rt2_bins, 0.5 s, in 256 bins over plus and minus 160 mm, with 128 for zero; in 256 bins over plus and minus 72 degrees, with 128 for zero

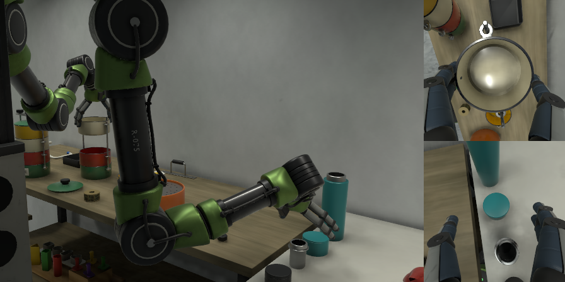R 542 -368 893, 66 -9 -74, -14 -99 0, 126, tips 0 -75 146, 12 74 147, -12 74 147. L 665 603 1029, 6 25 -97, 97 -25 0, 120, tips 0 71 145, 12 -66 147, -12 -66 147. Base. Camera -449 -790 1322, 79 58 -21, 59 -81 2

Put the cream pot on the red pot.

0 128 128 128 128 128 128 0 128 128 128 128 128 128 128 128 128 128 128 83 128 128 128 43 128 128 128 128 128 128 128 128 128 128 128 128
